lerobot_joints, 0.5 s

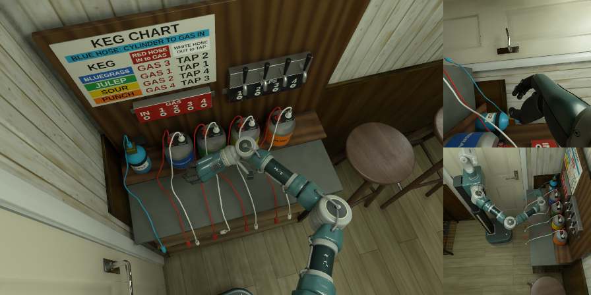R joints 63 46 -69 76 -38 60 49, 606 -67 1061, 47 61 -64, -56 77 31, 26, tips 15 26 124, 24 67 125, 6 67 125, -10 40 66, -22 39 60. Torso joints 793. Base. Camera 222 -39 2057, 40 -15 -91, -35 -94 0
{"j1.pos": 63.5, "j2.pos": 45.6, "j3.pos": -69.0, "j4.pos": 76.3, "j5.pos": -37.8, "j6.pos": 60.4, "j7.pos": 49.1, "grip.pos": 27, "thumb_x.pos": 14.9, "thumb_y.pos": 26.3, "thumb_z.pos": 124.1, "index_x.pos": 23.7, "index_y.pos": 67.5, "index_z.pos": 125.3, "middle_x.pos": 6.2, "middle_y.pos": 67.2, "middle_z.pos": 125.1, "ring_x.pos": -9.6, "ring_y.pos": 40.5, "ring_z.pos": 66.1, "little_x.pos": -21.6, "little_y.pos": 38.7, "little_z.pos": 59.5, "t1.pos": 793.4, "forward.pos": 0.0, "left.pos": 0.0, "turn_left.pos": 0.0}

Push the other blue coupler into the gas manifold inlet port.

{"j1.pos": 63.4, "j2.pos": 45.5, "j3.pos": -69.0, "j4.pos": 76.3, "j5.pos": -37.8, "j6.pos": 60.4, "j7.pos": 49.1, "grip.pos": 27, "thumb_x.pos": 15.3, "thumb_y.pos": 25.5, "thumb_z.pos": 123.9, "index_x.pos": 23.4, "index_y.pos": 67.4, "index_z.pos": 125.0, "middle_x.pos": 6.7, "middle_y.pos": 67.6, "middle_z.pos": 125.2, "ring_x.pos": -9.6, "ring_y.pos": 40.5, "ring_z.pos": 65.5, "little_x.pos": -21.5, "little_y.pos": 38.7, "little_z.pos": 59.5, "t1.pos": 793.4, "forward.pos": -6.2, "left.pos": 23.0, "turn_left.pos": 1.2}
